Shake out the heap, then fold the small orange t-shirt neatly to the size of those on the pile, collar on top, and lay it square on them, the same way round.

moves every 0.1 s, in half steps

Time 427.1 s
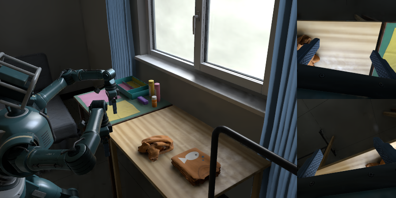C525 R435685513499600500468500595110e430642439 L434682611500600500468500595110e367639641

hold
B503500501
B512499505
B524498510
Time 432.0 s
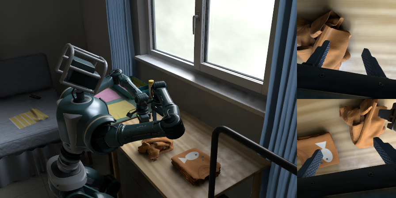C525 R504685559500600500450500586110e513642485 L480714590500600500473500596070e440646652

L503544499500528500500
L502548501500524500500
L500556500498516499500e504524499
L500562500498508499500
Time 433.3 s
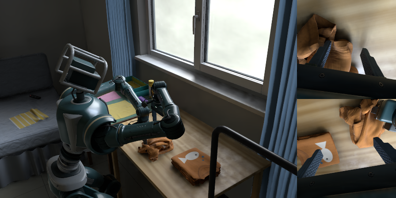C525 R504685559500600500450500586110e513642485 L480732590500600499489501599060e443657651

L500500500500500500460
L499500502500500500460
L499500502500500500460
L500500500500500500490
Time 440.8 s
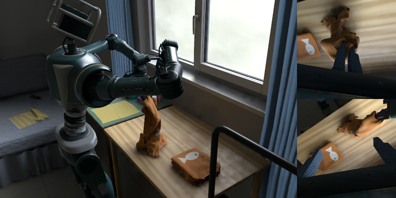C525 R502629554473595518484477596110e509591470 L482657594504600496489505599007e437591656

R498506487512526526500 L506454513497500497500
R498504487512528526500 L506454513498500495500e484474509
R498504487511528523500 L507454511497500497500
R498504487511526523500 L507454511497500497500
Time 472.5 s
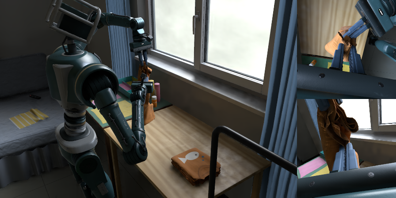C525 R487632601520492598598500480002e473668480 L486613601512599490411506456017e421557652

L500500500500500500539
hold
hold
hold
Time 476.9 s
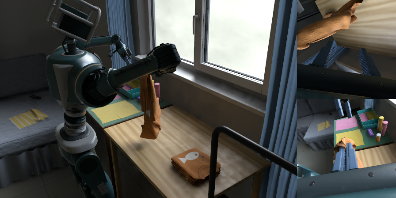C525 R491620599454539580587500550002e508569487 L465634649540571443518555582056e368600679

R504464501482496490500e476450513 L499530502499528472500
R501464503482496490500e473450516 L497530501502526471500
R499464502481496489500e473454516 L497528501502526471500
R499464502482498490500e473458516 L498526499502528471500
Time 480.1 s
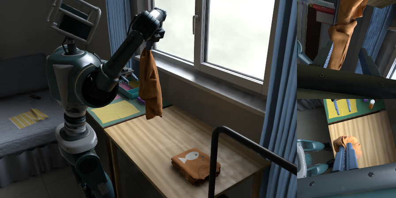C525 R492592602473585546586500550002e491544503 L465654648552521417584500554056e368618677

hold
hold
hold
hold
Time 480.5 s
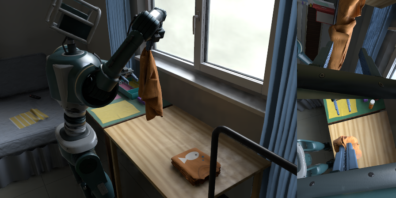C525 R492592602473585546586500550002e491544503 L465654648552521417584500554056e368618677

hold
hold
hold
hold
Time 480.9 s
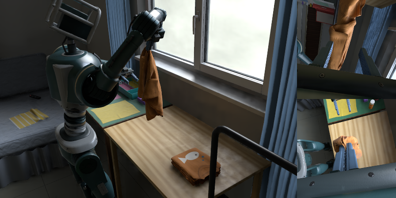C525 R492592602473585546586500550002e491544503 L465654648552521417584500554056e368618677

hold
hold
hold
hold
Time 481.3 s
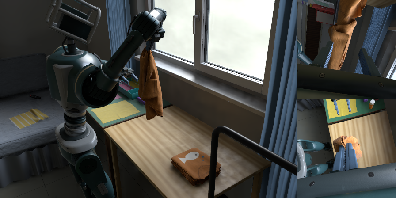C525 R492592602473585546586500550002e491544503 L465654648552521417584500554056e368618677

hold
hold
hold
hold
hold
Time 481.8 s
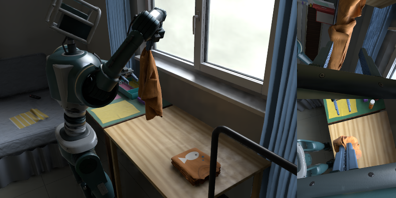C525 R492592602473585546586500550002e491544503 L465654648552521417584500554056e368618677

hold
hold
hold
hold
R500500500500496500500 L502500494500504500490
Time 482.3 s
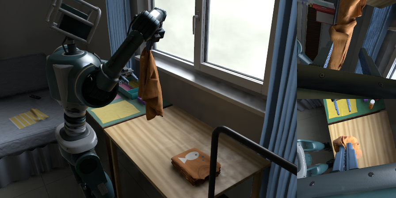C525 R492592602473585546586500550002e491544503 L465654648552521417584500554056e368618677

R498500499500490500500 L504498489500508500500
R498500499500484500500 L509498482500512500500e517514500
R498500499500482500500 L511498476500516500500e524522498
R498500499500478500500 L510498472500518500500e530526498
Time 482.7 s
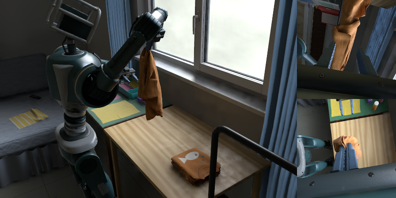C525 R492592602469585543581500558002e493546504 L467654645545521413589500546046e372621677

R497500497500476500500 L511496470500520500500e533526497
R497500497500474500500 L511498470500520500500e535528496
R497500497500474500500 L513496470500520500500e538526494
R499500497500474500500 L511498470500520500500e540520495
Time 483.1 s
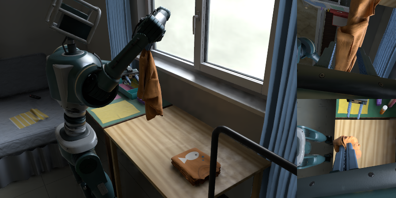C525 R491592601462585537569500572002e496549507 L469653639532521408594500533046e379626676

R499500497500476500500 L511498470500522500500e544516494
R497500497500476500500 L511498470500522500500
R497500497500474500500 L513496470500520500500
R497500497500474500500 L511498470500520500500
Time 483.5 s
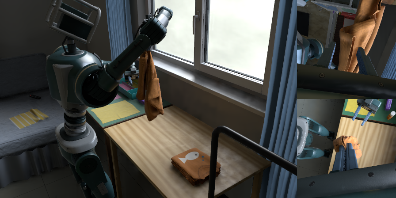C525 R491592600456585530555499584002e498551511 L471653633518521404598500518046e389629675

R499500497498476499500 L511498470500520500500
R499500497498476499500 L512498472500520500500
R499500497500474500500 L512496472500520500500
R499500497500476500500 L509496474500520500500
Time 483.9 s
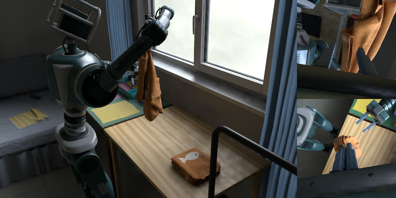C525 R491592600451585521539500592002e500554516 L474652627503521402600500503046e398631673

R499500497500480500500 L509498475500518500500
R499500497500484500500 L507500481500514500500
R499500497500488500500 L505498487500510500500
R498500499500492500500 L503498492
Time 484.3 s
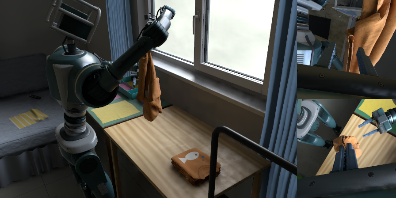C525 R490592599449585515527500596002e500556519 L475652622493521402600500493046e405632671

L501500496
R500500500
hold
hold
hold
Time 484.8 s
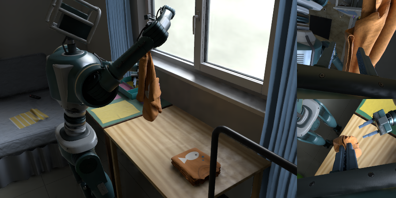C525 R490593599449585514526500597002e500556520 L475652622492521402600500492046e406632670

hold
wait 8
L503506484493502502500
L507512468487504502500
L512514455482508502500
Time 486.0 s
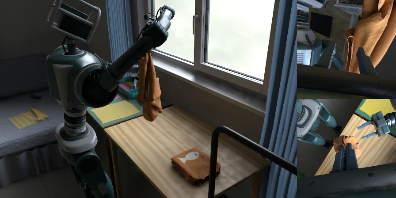C525 R490592599449585514526500597002e500556519 L476653619491516402600500491046e407634669

L513512452482508502500
L508508448485506501500
L503504450491502501500
L496502452
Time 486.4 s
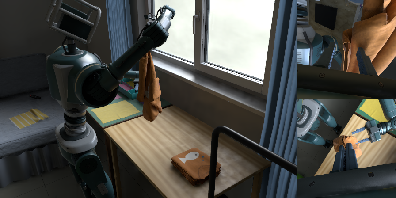C525 R490592599449585514526500597002e500556519 L478655608486506401599500486046e412640664

L491502459
L493500476
L498500493
hold
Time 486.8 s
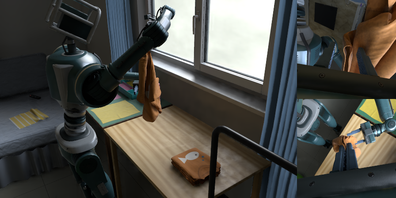C525 R490592599449585514526500597002e500556519 L477655603486506401599500486046e411641663

L500500500
hold
hold
hold
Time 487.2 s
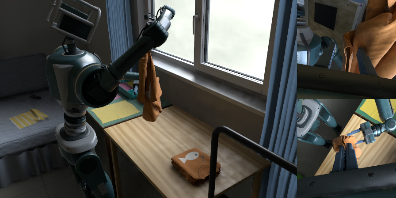C525 R490592599449585514526500597002e500556519 L477655603486506401599500486046e411641663

hold
hold
hold
hold
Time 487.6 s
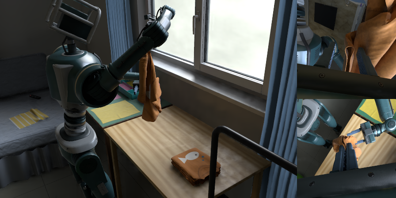C525 R490592599449585514526500597002e500556519 L477655603486506401599500486046e411641663

hold
hold
hold
hold
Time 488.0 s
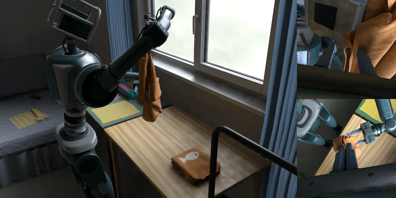C525 R490592599449585514526500597002e500556519 L477655603486506401599500486046e411641663

hold
hold
hold
hold
hold
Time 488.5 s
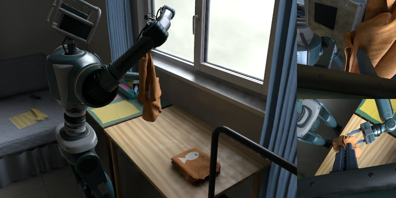C525 R490592599449585514526500597002e500556519 L477655603486506401599500486046e411641663

hold
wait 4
L500500494500500500460e498510495
L498500487500500500460e497516490
L497502484500500500460e497516490
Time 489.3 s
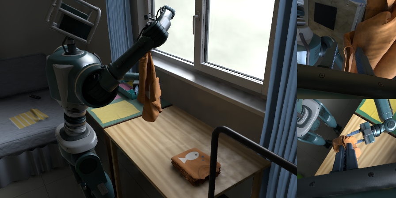C525 R490592599449585514526500597002e500556519 L477655602486506401599501486034e410643663

L498500487498500499466e498512493
L499500491e499510496
Re496494501 L499500496500500500500
hold
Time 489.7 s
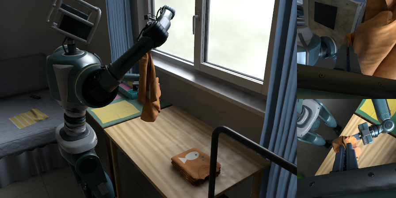C525 R490593599449585514526500597002e500556520 L476655600486505401599500486003e410645662

hold
hold
hold
hold
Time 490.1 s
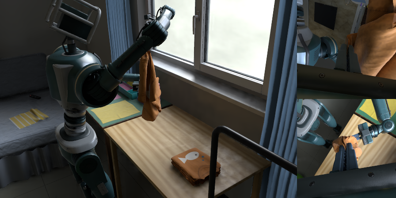C525 R490592599449585514526500597002e500555520 L476655600486505401599500486003e410644661

hold
hold
hold
hold
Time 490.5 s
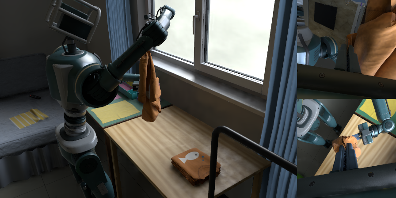C525 R490592599449585514526500597002e500555520 L476655600486505401599500486003e410644661

hold
hold
hold
hold
hold
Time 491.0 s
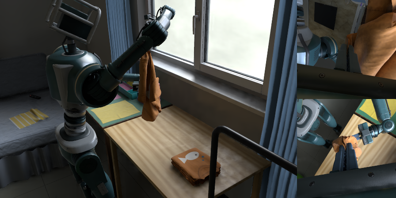C525 R490592599449585514526500597002e500555520 L476655600486505401599500486003e410644661

hold
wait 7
R502500501501500498500 L498498499502496501500
R501500503501500496500 L497496501506494502500
R503500503504498495500 L496496501508490503500
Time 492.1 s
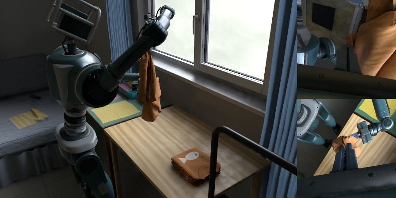C525 R491593600450586515526498597002e499555519 L476655600489508401599502489003e408644662

R503500503504498495500 L496496501508488503500
R505500504505498493500 L494496500509486503500
R507500505505498491500 L493494502511484504500
R508500507506498489500 L491492501513482505500
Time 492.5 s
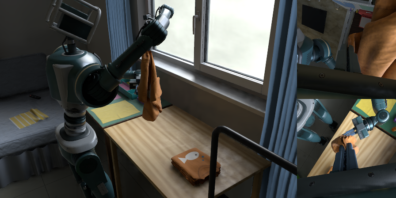C525 R492593601455587517524494597002e499554519 L475654600500515401600504500003e402642666

R508500507508496490500 L492490499515482505500
R508502507508496490500 L492488499515480505500
R510502508508496488500 L491488501515478505500
R511502510509496486500 L489486500518476504500
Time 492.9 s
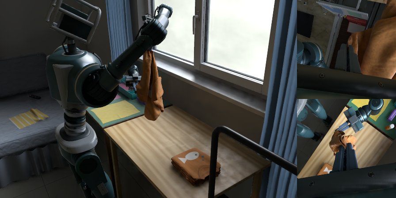C525 R494593602461590521520486597002e499554518 L473651600514527405598508516003e394637671

R511502510509498486500 L489484500520474505500
R511502510509498486500 L491484501519474507500
R511502510508496488500 L493486502519476507500
R511502510508496488500 L493486502519476507500
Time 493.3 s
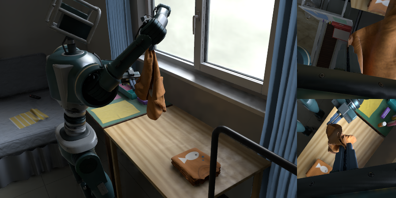C525 R496594605469592526516478596002e498553517 L471648600529541414593508535003e386630675

R512502513509496486500 L493482502519476507500
R513500511509496486500 L491482501519476507500
R511502510509496486500 L493482502519474507500e485454514
R512502513509498486500e493492495 L495482502517474506500
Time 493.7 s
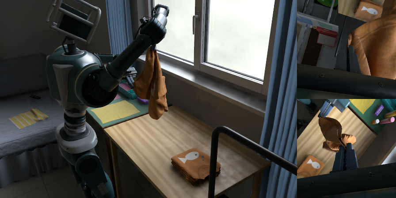C525 R499594607478592531511471595002e498552517 L470645600542554427585506553003e382621678

R512502513509498486500e492490497 L495480502517476506500
R512502513509496486500 L495480502519476507500
R513502511509496486500 L496480505518474509500
R515502512509496486500 L497478503513474511500
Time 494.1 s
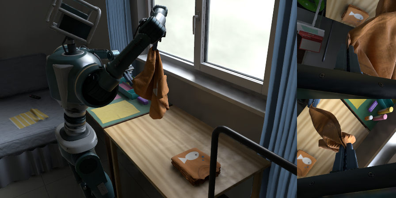C525 R502595610486592537506464593002e497551516 L469640601551565443573502568003e383614679

R512502513508496488500 L497478503509474512500
R512502513508496488500 L497476503504472514500
R514500514509498486500 L497476501500472517500
R514500514509498486500 L496476499498472518500
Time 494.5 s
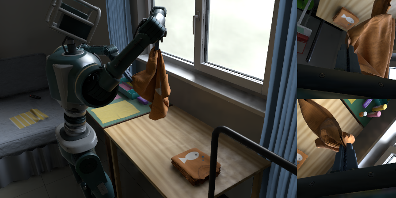C525 R504595613494591542500458591002e497551515 L468635601554571455558507581003e387610679

R514502514509496486500 L496474499496472518500
R512504513509496486500 L496474501497472516500
R514502514509496486500 L496474499498474518500
R514500514509496486500 L497472497498474518500
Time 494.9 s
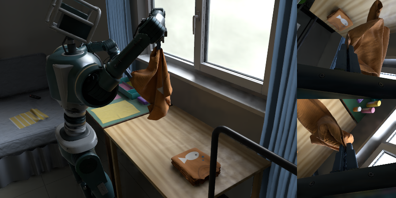C525 R507595615501588548493452588002e497551515 L467629601553577464539515591003e394605679

R512502513508496488500 L499472497498474518500
R512504513508492490500 L499470497497472516500
R512504513505488493500 L498470495497472516500
R512504515502486494500 L498470495498472518500e538458488
